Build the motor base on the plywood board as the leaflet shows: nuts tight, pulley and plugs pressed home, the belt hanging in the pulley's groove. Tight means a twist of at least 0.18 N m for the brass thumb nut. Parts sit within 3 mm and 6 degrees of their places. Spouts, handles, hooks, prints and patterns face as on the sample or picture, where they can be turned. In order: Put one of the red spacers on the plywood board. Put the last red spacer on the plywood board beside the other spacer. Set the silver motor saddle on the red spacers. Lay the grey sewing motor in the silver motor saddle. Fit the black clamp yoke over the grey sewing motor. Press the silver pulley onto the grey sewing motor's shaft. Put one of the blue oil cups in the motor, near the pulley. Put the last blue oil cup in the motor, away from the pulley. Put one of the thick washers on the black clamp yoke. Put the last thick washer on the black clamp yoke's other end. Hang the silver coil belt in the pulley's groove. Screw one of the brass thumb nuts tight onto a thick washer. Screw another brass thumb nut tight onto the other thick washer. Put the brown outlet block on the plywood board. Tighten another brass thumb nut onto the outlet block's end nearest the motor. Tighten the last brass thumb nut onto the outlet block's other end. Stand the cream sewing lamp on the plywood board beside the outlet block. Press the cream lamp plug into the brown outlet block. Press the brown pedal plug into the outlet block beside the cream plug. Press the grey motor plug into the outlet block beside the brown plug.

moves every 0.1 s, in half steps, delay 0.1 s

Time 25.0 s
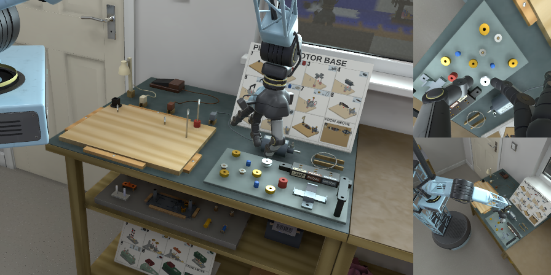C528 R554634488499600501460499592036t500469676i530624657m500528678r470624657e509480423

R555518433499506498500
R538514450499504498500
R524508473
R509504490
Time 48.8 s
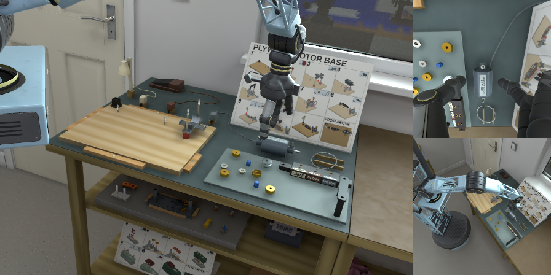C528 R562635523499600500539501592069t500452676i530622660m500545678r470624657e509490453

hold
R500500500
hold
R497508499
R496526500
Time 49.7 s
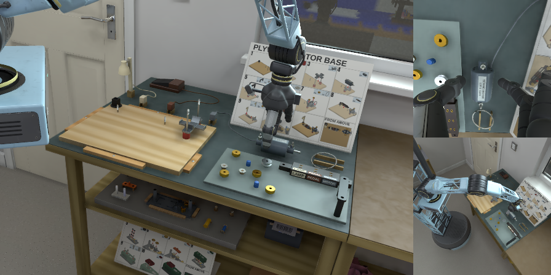C528 R563643523499600500536500593069t500452676i530622660m500545678r470624657e512496455

R499518498
hold
hold
hold
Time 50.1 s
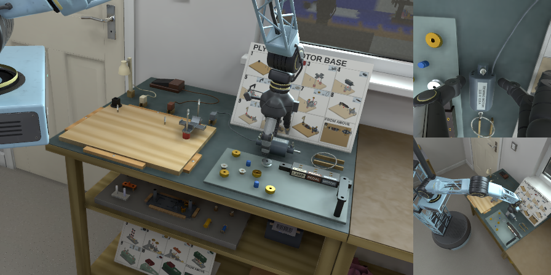C528 R563648523500600500536500593069t500452676i530622660m500545678r470624657e513498456

R500500500
Rt500502500i500503497m500498500
Rt500505500m500495500
Rm500495500
Rt500505500i500503497m500495500
Rt500505500m500494500
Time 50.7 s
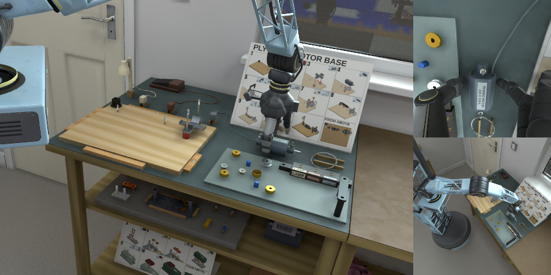C528 R563648523500600500536500593062t500456676i530621660m500541679r470624657e513498456

Rt500505500m500494500
Rt500506500m500494500
Rt500506500m500499500
Rt500506498i500503497m500490497
Rt500517495i500500499m500472491r500497503
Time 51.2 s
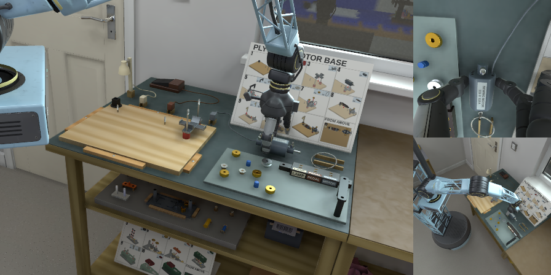C528 R563647523500600500536500593053t500461676i530621661m500537679r470624657e513498456

Rt500528491i500497503m500456482r500493506
Rt500530490i500495504m500453480r500491507
Rt500531489i500494504r500492506
Ri500494505r500492506
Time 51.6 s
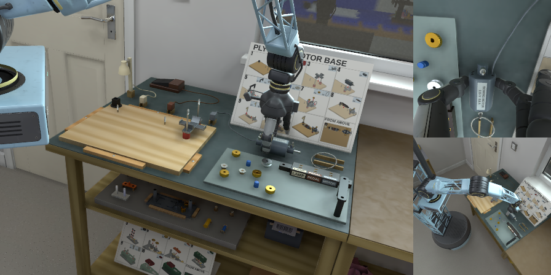C528 R563648523500600500536500593049t500463676i530616664m500535678r470618663e513499456

R500494500i500493505m500453480r500492505
R500478500i500492505r500492505
R502456499i500495503r500492505
R500426500r500492505
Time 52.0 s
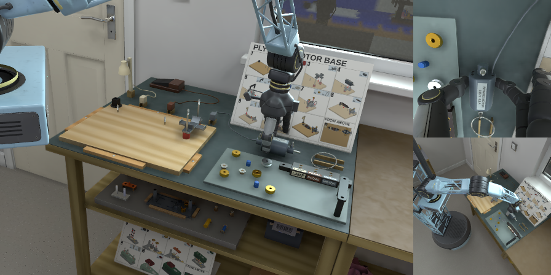C528 R563647523500600500536500593049t500463675i530607670m500535678r470608670e512498456

R496402501i500497502r500492504e479442480
R483394511e472436483
R467404520e466436496
R443428536i500499500r500496501e464446512
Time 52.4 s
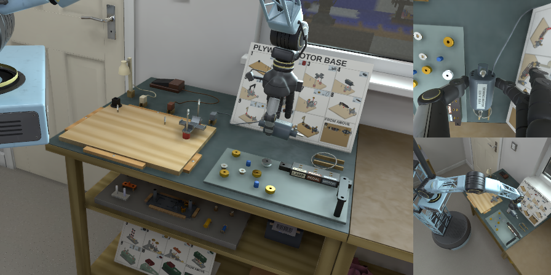C528 R562629523499600501536500593049t500463675i530603673m500535678r470598675e508486452

R424454548
R413474557
R411480557i500497501
R412482555
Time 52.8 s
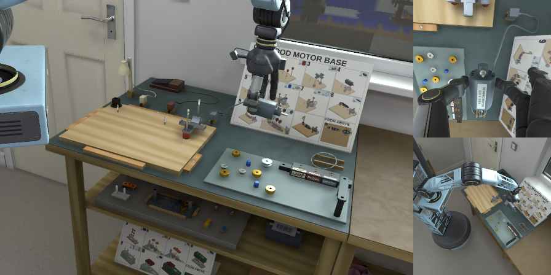C528 R547619533500600500536500593049t500463675i530602673m500535678r470594676e500476456

R411484553i500496502
R410484549i500496502
R405486538
R403488516e462468518
